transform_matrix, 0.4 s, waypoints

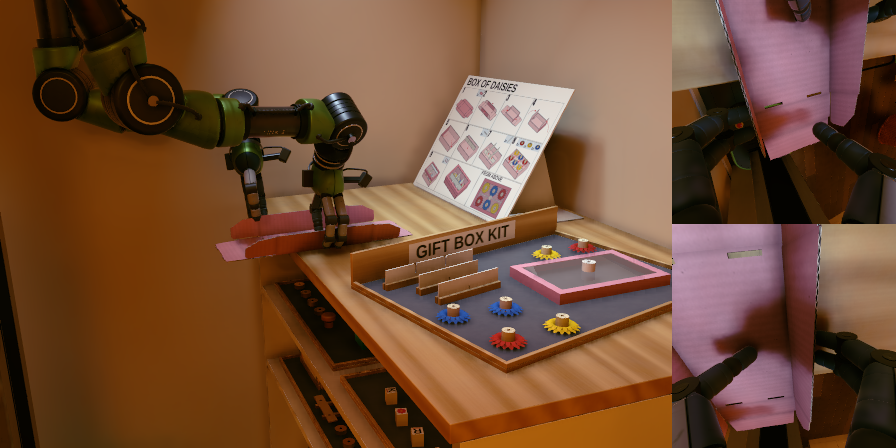R 513 -63 13, -8 -9 -99, 4 -100 9, 57, tips 0 -37 136, 12 38 138, -12 38 138. L 402 21 47, 4 -35 -94, -20 -92 33, 61, tips 0 39 137, 12 -41 139, -12 -38 138. Base. Camera 174 -1280 413, 27 92 -28, 96 -29 -3
right matrix: 0.996 0.044 -0.081 0.513 0.037 -0.995 -0.090 -0.063 -0.084 0.087 -0.993 0.013; gripper: 0.057; thumb: 0.000 -0.037 0.136; index: 0.012 0.038 0.138; middle: -0.012 0.038 0.138
left matrix: 0.978 -0.204 0.042 0.402 -0.177 -0.921 -0.347 0.021 0.110 0.332 -0.937 0.047; gripper: 0.061; thumb: 0.000 0.039 0.137; index: 0.012 -0.041 0.139; middle: -0.012 -0.038 0.138
base: 0.000 0.000 0.000

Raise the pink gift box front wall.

right matrix: 0.996 0.041 -0.084 0.511 0.032 -0.994 -0.105 -0.064 -0.088 0.102 -0.991 0.008; gripper: 0.063; thumb: 0.000 -0.043 0.139; index: 0.012 0.037 0.139
left matrix: 0.985 -0.174 0.014 0.403 -0.160 -0.934 -0.318 -0.002 0.068 0.311 -0.948 0.043; gripper: 0.057; thumb: 0.000 0.040 0.138; index: 0.012 -0.032 0.137; middle: -0.012 -0.038 0.139
